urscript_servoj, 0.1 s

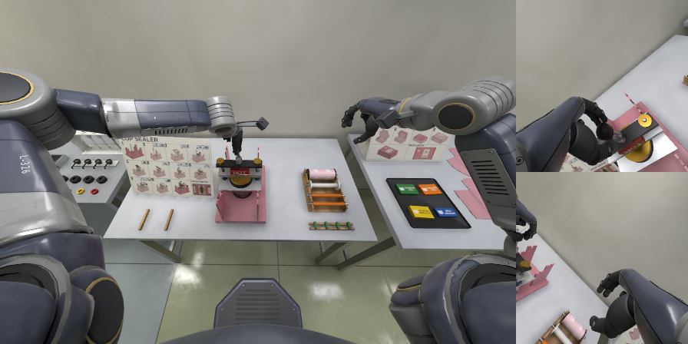R joints 71 77 -58 112 71 -75 18, 502 -271 1193, 25 7 -97, 93 25 26, 43, tips 14 18 125, 24 75 125, 6 76 125, -10 40 66, -21 39 60. L joints 25 106 -106 91 69 -61 74, 568 77 1066, -1 3 -100, -100 2 1, 35, tips 15 -22 124, 24 -72 125, 6 -72 126, -10 -40 66, -22 -39 60. Torso joints 656. Base. Head 0 52. Camera 109 -1 1510, 61 0 -79, 0 -100 0
servoj([1.2444, 1.3367, -1.0199, 1.9515, 1.2388, -1.3019, 0.3197]) # right
rq_move(142) # right
set_thumb([0.014, 0.018, 0.125]) # right
set_index([0.024, 0.075, 0.125]) # right
set_middle([0.006, 0.076, 0.125]) # right
set_ring([-0.010, 0.040, 0.066]) # right
set_little([-0.021, 0.039, 0.060]) # right
servoj([0.4393, 1.8469, -1.8551, 1.5856, 1.2017, -1.0599, 1.2956]) # left
rq_move(161) # left
set_thumb([0.015, -0.022, 0.124]) # left
set_index([0.024, -0.072, 0.125]) # left
set_middle([0.006, -0.072, 0.126]) # left
set_ring([-0.010, -0.040, 0.066]) # left
set_little([-0.022, -0.039, 0.060]) # left
set_torso([0.656])
set_base([0.000, 0.000, 0.0000])
set_head([0.0002, 0.9079])

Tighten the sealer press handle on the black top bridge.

servoj([1.2453, 1.3341, -1.0218, 1.9522, 1.2370, -1.3004, 0.3187]) # right
rq_move(141) # right
set_thumb([0.015, 0.018, 0.125]) # right
set_index([0.024, 0.076, 0.125]) # right
servoj([0.2685, 1.8404, -1.8838, 1.4720, 1.2236, -1.3637, 1.7021]) # left
set_middle([0.006, -0.073, 0.125]) # left
set_ring([-0.010, -0.040, 0.065]) # left
set_little([-0.021, -0.039, 0.060]) # left
set_torso([0.657])
set_base([0.000, 0.000, -0.0003])
set_head([-0.0027, 0.9062])
